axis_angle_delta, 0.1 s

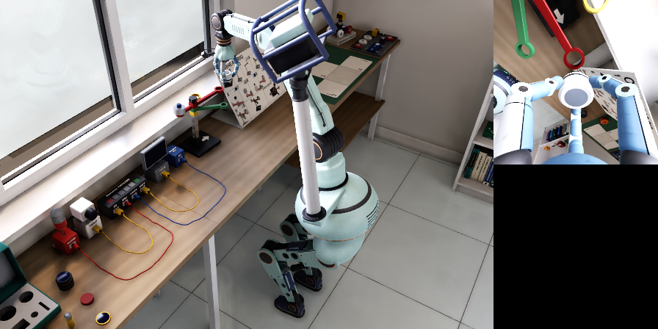R 507 -115 287, -1 -2 -100, 41 -91 1, 45, tips 0 -30 146, 26 15 146, -27 16 146. Base. Camera -617 1392 1309, 43 -64 -63, -83 -56 0

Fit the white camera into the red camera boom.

position: 0.0 0.1 0.1; rotation: 0.63 -0.74 0.24 0.2; gripper: 3.0; thumb: 0.0 2.1 -0.9; index: -2.7 -1.5 -1.4; middle: 2.6 -1.7 -1.5
base: 0.0 0.0 0.0
